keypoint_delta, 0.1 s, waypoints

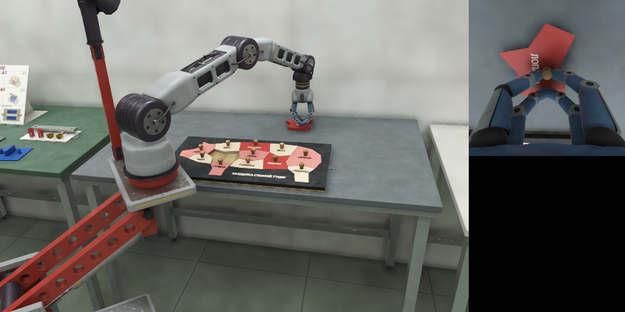R 253 701 1695, 1 100 0, 98 -1 -19, 11, tips 18 -13 145, 18 14 145, -18 5 146, -18 -5 146. Base. Camera 739, -3 45 89, 100 6 0

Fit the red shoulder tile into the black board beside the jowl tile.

R495469496511500498489500502t500519490i500471485m500470481r500530481 B500500500
